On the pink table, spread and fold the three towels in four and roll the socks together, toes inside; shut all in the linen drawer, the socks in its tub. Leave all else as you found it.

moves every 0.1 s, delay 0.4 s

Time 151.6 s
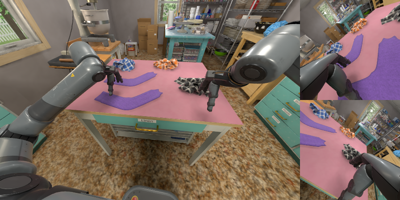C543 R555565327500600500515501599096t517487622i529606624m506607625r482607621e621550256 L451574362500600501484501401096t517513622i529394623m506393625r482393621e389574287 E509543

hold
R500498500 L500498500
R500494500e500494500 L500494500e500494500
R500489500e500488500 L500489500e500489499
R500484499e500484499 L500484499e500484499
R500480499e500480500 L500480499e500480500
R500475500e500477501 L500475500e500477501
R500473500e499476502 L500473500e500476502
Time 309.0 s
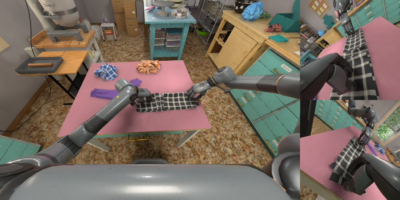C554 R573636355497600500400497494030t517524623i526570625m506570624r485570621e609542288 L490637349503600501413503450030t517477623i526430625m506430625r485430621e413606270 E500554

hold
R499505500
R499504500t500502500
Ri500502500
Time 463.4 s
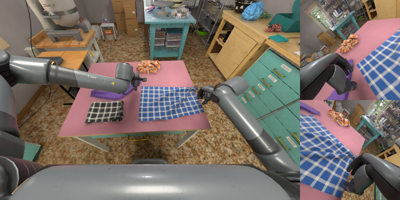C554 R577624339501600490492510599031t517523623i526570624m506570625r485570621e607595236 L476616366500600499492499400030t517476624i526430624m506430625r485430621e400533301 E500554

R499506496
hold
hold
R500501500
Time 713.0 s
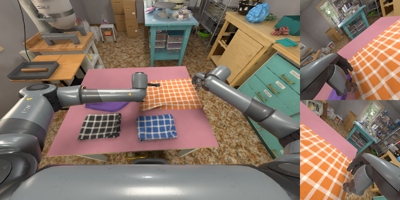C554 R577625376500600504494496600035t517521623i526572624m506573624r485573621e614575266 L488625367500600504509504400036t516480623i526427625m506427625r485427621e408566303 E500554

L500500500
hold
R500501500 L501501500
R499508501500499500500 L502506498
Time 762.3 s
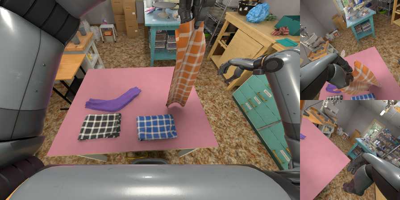C554 R594585354490598514470483594036t517521623i526572625m506573625r485573621e615585246 L531522338514598487535483408000t516455621i524444624m506444624r487449621e451508308 E500554

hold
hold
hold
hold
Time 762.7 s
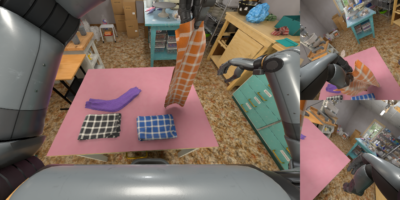C554 R594585354490598514470483594036t517521623i526572625m506573625r485573621e615585246 L531522338514598487535483408000t516455621i524444624m506444624r487449621e451508308 E500554

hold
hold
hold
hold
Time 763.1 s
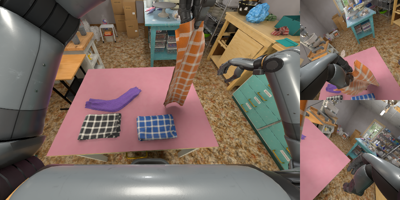C554 R594585354490598514470483594036t517521623i526572625m506573625r485573621e615585246 L531522338514598487535483408000t516455621i524444624m506444624r487449621e451508308 E500554

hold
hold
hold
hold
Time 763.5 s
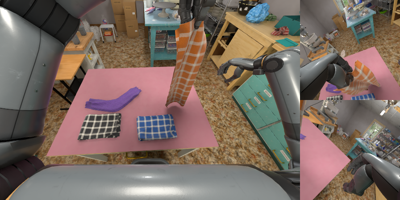C554 R594585354490598514470483594036t517521623i526572625m506573625r485573621e615585246 L531522338514598487535483408000t516455621i524444624m506444624r487449621e451508308 E500554

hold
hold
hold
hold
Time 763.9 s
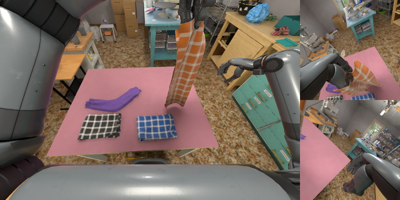C554 R594585354490598514470483594036t517521623i526572625m506573625r485573621e615585246 L531522338514598487535483408000t516455621i524444624m506444624r487449621e451508308 E500554

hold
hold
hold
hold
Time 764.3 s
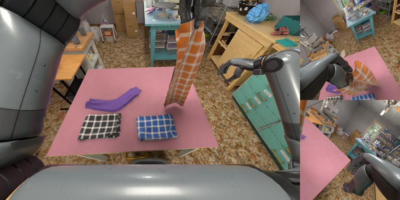C554 R594585354490598514470483594036t517521623i526572625m506573625r485573621e615585246 L531522338514598487535483408000t516455621i524444624m506444624r487449621e451508308 E500554

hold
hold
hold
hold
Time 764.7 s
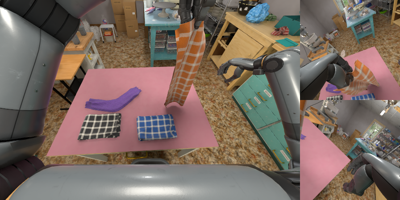C554 R594585354490598514470483594036t517521623i526572625m506573625r485573621e615585246 L531522338514598487535483408000t516455621i524444624m506444624r487449621e451508308 E500554

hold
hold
B497500496
B487500484
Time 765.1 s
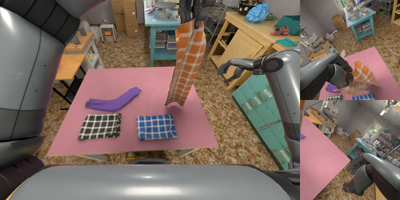C554 R594585354490598514470483594036t517521623i526572625m506573625r485573621e615585246 L531522338514598487535483408000t516455621i524444624m506444624r487449621e451508308 E500554

B473501466
R502497494 L502497493 B461502449
L504496490501501500500 B453503438
B449503436
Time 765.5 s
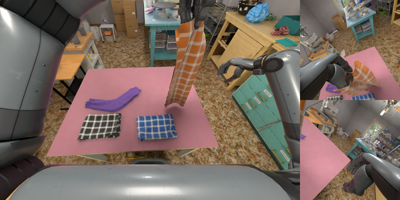C555 R594585353490599514470484594036t517521623i526572625m506573625r485573621e615584243 L531522338514598487534483408000t516455621i524444624m506444624r487449621e452508306 E500554

R499499498 B451503440
B459502451
R497501504 L496501504 B471501466
B486501485
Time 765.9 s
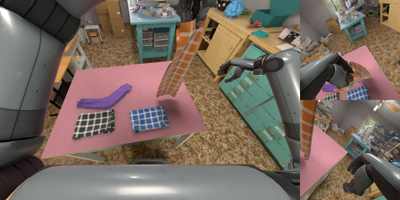C554 R595585353490598514470484594036t517521623i526573625m506573625r485573621e615584241 L532522338514598487534483407000t516455621i524444624m506444624r487449621e453508306 E500554

R498502506 L497502506
hold
R498501503
hold
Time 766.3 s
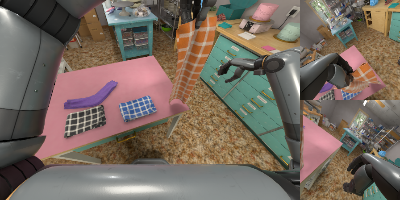C554 R595584354490598515470483594036t517521623i526572625m506573625r485573621e614585247 L532521338514598488534484407000t516455621i524444624m506444624r487449621e451508309 E500554

hold
hold
hold
hold
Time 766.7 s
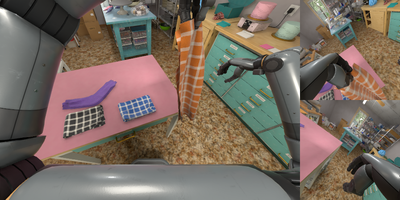C555 R594585353490599514470484594036t517521623i526572625m506573625r485573621e615584245 L531522338514598487534483407000t516455621i524444624m506444624r487449621e451508307 E500554

hold
hold
hold
hold
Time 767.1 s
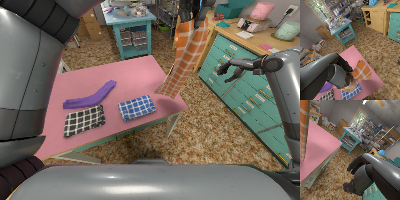C554 R594585354490598514470483594036t517521623i526572625m506573625r485573621e615585246 L531522338514598487534483407000t516455621i524444624m506444624r487449621e451508308 E500554

hold
hold
hold
hold
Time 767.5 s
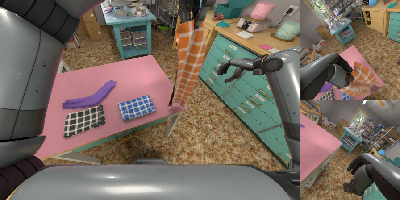C554 R594585354490598514470483594036t517521623i526572625m506573625r485573621e614585246 L531522338514598487534483407000t516455621i524444624m506444624r487449621e451508308 E500554

hold
L500500500
L500504501501500500500
L501509501503500499500e494498500
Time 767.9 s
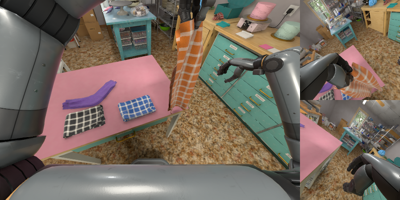C554 R594585354490598514470483594036t517521623i526572625m506573625r485573621e615585246 L531522338514598487534483407000t516455621i524444624m506444624r487449621e451508308 E500554

L501514502504500499500e490495498
L501517504505500498500e489495498
L500520508504500498500e488495498
L497521512e489496499
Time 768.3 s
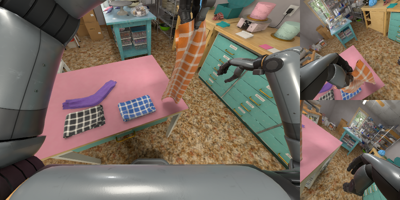C554 R594585354490598514470483594036t517521623i526572625m506573625r485573621e614584246 L532523339514598488534484407000t516455621i524444624m506444624r487449621e449508308 E500554

L494519516e490498499
L493517518498500499500e492503501
L492514520497501499500e493507503
L492513521497501499500
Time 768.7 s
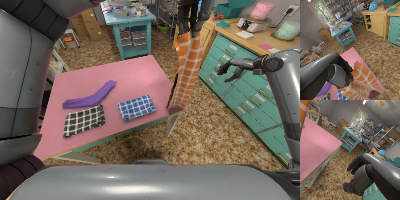C554 R594584354490598514470483594036t517521623i526572625m506573625r485573621e615584246 L532531342517598494534489406000t516455621i524444624m506444624r487449621e445506307 E500554

L491512521498500499500
L491512521498500499500
L492513521498500499500
L492514520498500499500
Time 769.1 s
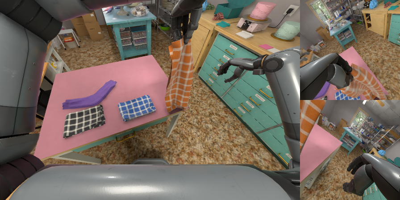C554 R594584354490598514470483594036t517521623i526572625m506573625r485573621e615585246 L529538350517598491532486407000t516455621i524444624m506444624r487449621e442508308 E500554

L492514520
L492514520499500499500
L493513520499500499500
L492513521499500499500
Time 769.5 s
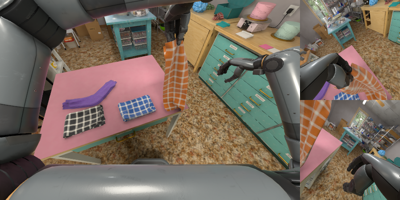C554 R594584354490598514470483594036t517521623i526572625m506573625r485573621e615585246 L526544359519597487532482407000t516455621i524444624m506444624r487449621e440513310 E500554

L492513520
L492513520499501500500
L492514520e502505502
L493514520
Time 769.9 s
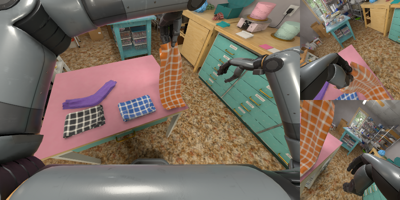C554 R594584354490598514470483594036t517521623i526572625m506573625r485573621e615585246 L522550368520597485532479407000t516455621i524444624m506444624r487449621e440517312 E500554

L493513520
L492513520
L492513520
L492513520
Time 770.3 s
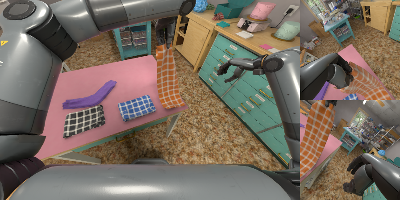C554 R594585354490598514470483594036t517521623i526572625m506573625r485573621e615585246 L519557377520597483531478408000t516455621i524444624m506444624r487449621e441521313 E500554

L492513520
L492514520
L493513520
L493513520501499500500
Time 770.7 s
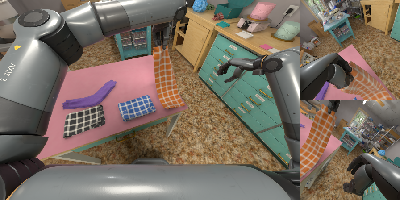C554 R594585354490598514470483594036t517521623i526572625m506573625r485573621e615585246 L516563386520597483531478408000t516455621i524444624m506444624r487449621e443525314 E500554

L492514520502499500500
L492514519
L492513520502500500500
L493512520
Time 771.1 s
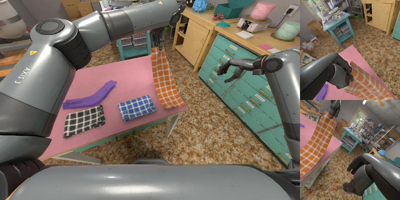C554 R594585354490598514470483594036t517521623i526572625m506573625r485573621e615585246 L512569396520597483531478408000t516455621i524444624m506444624r487449621e447529315 E500554

L493512520502500501500
L493511521503500501500
L493510520504499501500
L495507513504499501500e538507490
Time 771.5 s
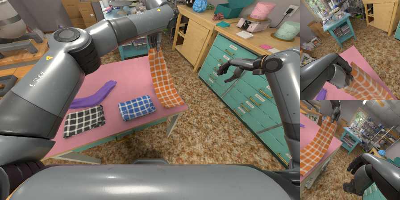C554 R594585354490598514470483594036t517521623i526572625m506573625r485573621e615585246 L509575405520597485532480407000t516455621i524444624m506444624r487449621e454533315 E500554

L498502505e522503493
hold
hold
hold
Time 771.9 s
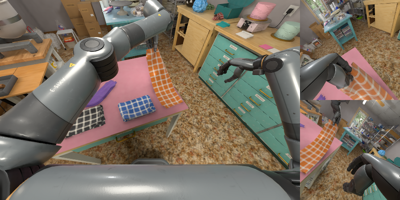C554 R594585354490598514470484594036t517521623i526572625m506573625r485573621e615585246 L506580413519597489532483407000t516455621i524444624m506444624r487449621e469537311 E500554

hold
hold
hold
hold
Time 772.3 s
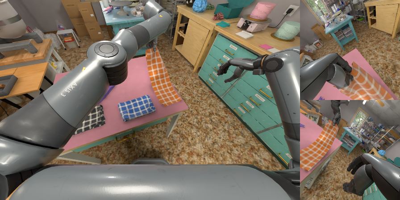C554 R594584354490598514470483594036t517521623i526572625m506573625r485573621e615585246 L506580414519598490533484407000t516455621i524444624m506444624r487449621e471537311 E500554

hold
hold
hold
hold
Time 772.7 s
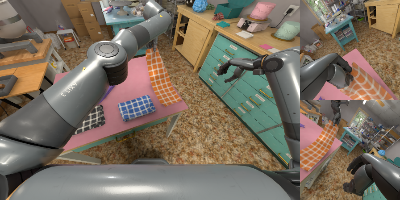C554 R594585354490598514470483594036t517521623i526572625m506573625r485573621e614585246 L506580414519598490533485407000t516455621i524444624m506444624r487449621e470537311 E500554

L501503501502500501500e481497507
L501508500504500501500
L500515499505499501500
L502518499506499502500
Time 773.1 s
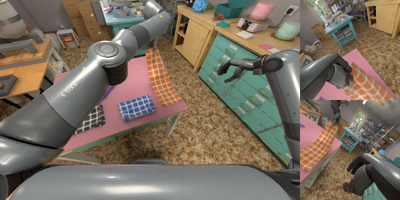C554 R594585354490598514470483594036t517521623i526572625m506573625r485573621e615585246 L506580414519598490533485407000t516455621i524444624m506444624r487449621e470537311 E500554

L505521497508499502500
L507522497509499502500e481511503
L507522495509499503500e488511502
L507521491509499503500
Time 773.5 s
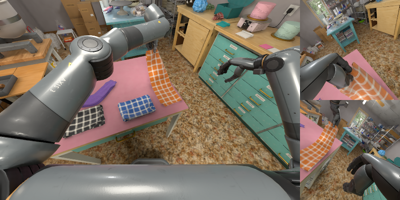C554 R594584354490598514470483594036t517521623i526572625m506573625r485573621e615584246 L506584414517599497534491406000t516455621i524444624m506444624r487449621e458536314 E500554

L508517486507499502500
L510511482505499501500
L510508479504499502500
L509507478504499502500
